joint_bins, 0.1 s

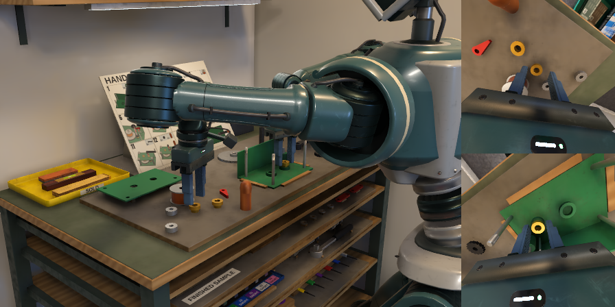R joints 92 39 -101 111 -92 80 -94, 416 -138 44, 0 -1 -100, 26 97 -1, 32. L joints 102 51 -112 113 -87 76 -105, 418 217 54, -1 1 -100, -25 97 1, 42. Torso joints 344. Base. Camera -303 941 490, 61 -72 -32, -76 -65 0

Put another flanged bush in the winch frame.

129 128 129 128 129 129 128 91 128 128 128 128 128 128 128 98 128 128 128 128
